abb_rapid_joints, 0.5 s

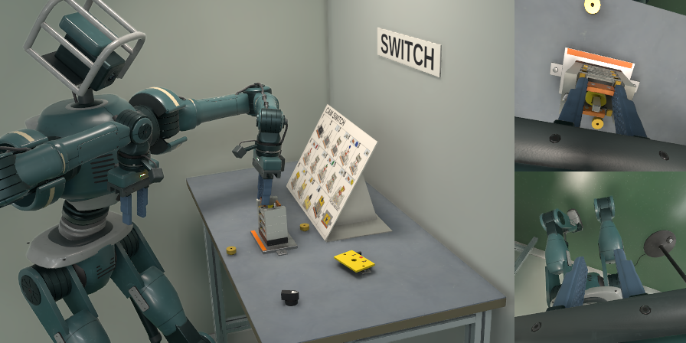R joints 111 41 -89 128 -59 92 -92, 276 -120 1023, -17 -1 -99, 0 -100 1, 33. L joints 85 71 -82 123 99 -92 103, 349 265 929, -10 -12 -99, -77 64 0, 30. Torso joints 347. Base. Camera 1269 -998 1586, -56 75 -35, 82 57 -7
T_ROB_R: MoveAbsJ [111.0,41.0,-89.0,128.1,-58.7,92.5,-92.1], vmax, fine, tool0;
T_ROB_R: g_MoveTo 33.4;
T_ROB_L: MoveAbsJ [85.2,70.7,-82.0,123.2,99.2,-91.8,102.9], vmax, fine, tool0;
T_ROB_L: g_MoveTo 30.5;
Set_torso [347.2];
Set_base [0.0,0.0,0.0];

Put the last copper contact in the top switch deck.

T_ROB_L: MoveAbsJ [83.3,70.6,-82.9,123.3,97.1,-90.0,102.6], vmax, fine, tool0;
T_ROB_L: g_MoveTo 0.0;
Set_base [0.1,0.0,0.0];
